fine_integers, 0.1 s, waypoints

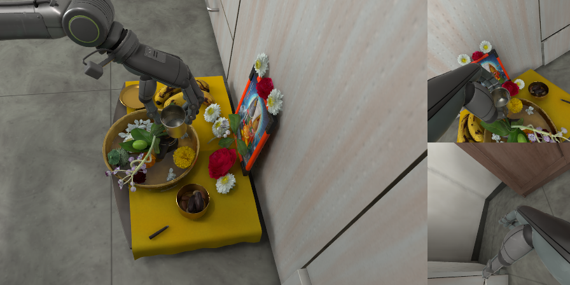R 449 -467 335, 98 13 -12, 9 -94 -34, 114, tips 18 -13 147, 25 124 148, 5 125 149, -15 125 145, -33 123 122. L 546 486 232, 11 -19 -98, -99 11 -13, 44, tips 18 -25 148, 25 -87 149, 5 -86 149, -15 -82 145, -32 -84 130. Camera 502 21 803, 17 56 -81, 98 -17 9
44881,-46651,33504,-21305,2246,-18412,11420,1774,-1264,14699,2510,12407,14843,469,12464,14914,-1494,12507,14473,-3344,12295,12239,54593,48550,23190,20378,-23073,3360,4428,1769,-2456,14808,2467,-8703,14930,450,-8625,14902,-1450,-8152,14463,-3242,-8433,13010

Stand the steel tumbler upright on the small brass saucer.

44878,-46695,33448,-21290,2248,-18420,11420,1774,-1263,14699,2510,12407,14843,469,12464,14914,-1494,12507,14473,-3344,12294,12240,53188,51898,23494,20800,-20544,4280,3001,1860,-4303,14464,2408,-7488,14705,468,-8042,14784,-1455,-8238,14469,-3251,-8551,13008
